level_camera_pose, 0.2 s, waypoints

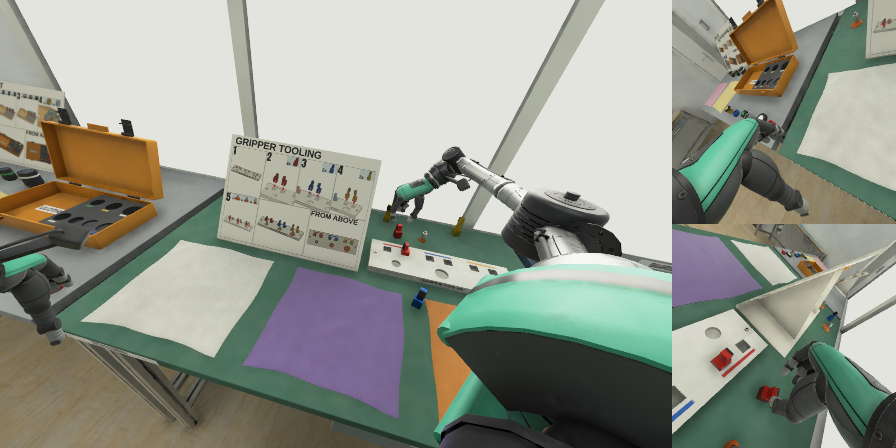R 252 380 590, 0 100 0, -100 0 -2, 21, tips 15 21 124, 15 72 125, 7 43 74, -10 40 66, -21 39 59. L -409 363 213, 0 100 0, 64 0 -77, 96, tips 15 12 123, 21 -106 124, 4 -106 125, -13 -107 122, -28 -104 102. Base. Head -40 29. Camera 1276, 6 58 81, 99 -11 0
R563595397500600500400500498021t500500500i500500500m500500500r500500500l500500500 L398591303500600500564500423096t500500500i500500500m500500500r500500500l500500500 B500500500 E500500

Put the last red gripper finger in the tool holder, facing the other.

R563596401501600500400501494021
